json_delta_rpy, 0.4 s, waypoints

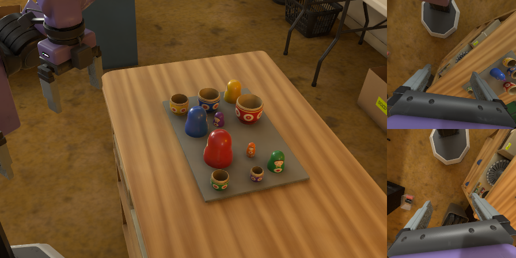R 357 -49 253, 0 0 -100, 0 100 0, 94. L 293 209 263, 0 0 -100, 0 100 0, 94. Base. Camera 877 -207 768, -44 62 -65, 79 61 4

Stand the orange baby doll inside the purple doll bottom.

{"right": {"position": {"x": -1.2, "y": 0.3, "z": 0.4}, "rotation": {"roll": 0.0, "pitch": -0.1, "yaw": 0.0}}, "left": {"position": {"x": -0.9, "y": 0.6, "z": 0.5}, "rotation": {"roll": 0.0, "pitch": -0.1, "yaw": 0.0}}, "base": {"forward": 23.1, "left": -1.2, "turn_left": -6.1}}
